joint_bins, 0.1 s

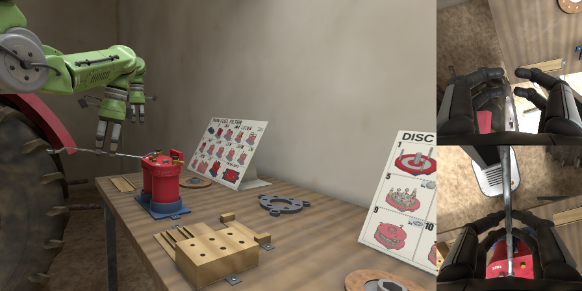R joints -39 -24 66 66 128 150 85, 324 50 984, -18 5 -98, 25 97 0, 6, tips 18 -12 146, 18 9 145, -18 10 146, -18 -12 146. L joints 30 17 46 45 53 -138 99, 529 459 1032, 0 0 -100, -24 -97 0, 15, tips 19 15 131, 18 -16 131, -18 -15 131, -18 16 131. Torso joints 845. Base. Camera 195 -734 1109, 54 83 -14, 84 -54 2

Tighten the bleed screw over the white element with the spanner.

128 128 128 128 128 128 128 0 128 128 128 128 128 128 128 128 128 128 128 128 128 128 128 128 128 128 128 31 128 128 128 128 128 128 128 128 128 128 128 128 128 128 128 128
